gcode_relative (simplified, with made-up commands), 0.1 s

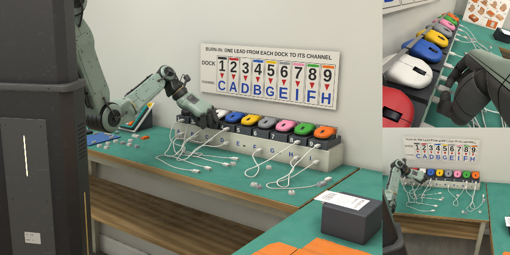R 539 -354 81, 31 -22 -93, -51 -86 4, 1, tips 24 42 128, 24 69 130, 8 54 75, -14 52 66. Base. Camera -1298 -672 552, 95 20 -24, 21 -98 0

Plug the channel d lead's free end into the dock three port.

G91 G1 X0.9 Y-1.2 Z-0.3 A0.0 B0.0 C0.0 S0.0
